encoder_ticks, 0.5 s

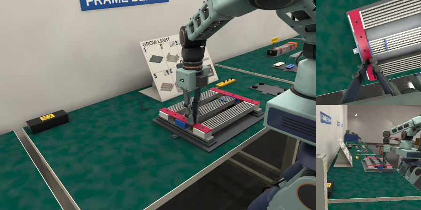R joints -95 62 -77 129 74 64 154, 329 211 878, -1 0 -100, 0 -100 0, 17. Torso joints 371. Base. Camera -203 784 1302, 71 -56 -43, -64 -77 -5
971,2752,1176,3512,2891,2775,3795,17,371,0,0,2048

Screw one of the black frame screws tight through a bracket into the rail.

980,2709,1201,3516,2870,2729,3443,17,372,0,0,2048
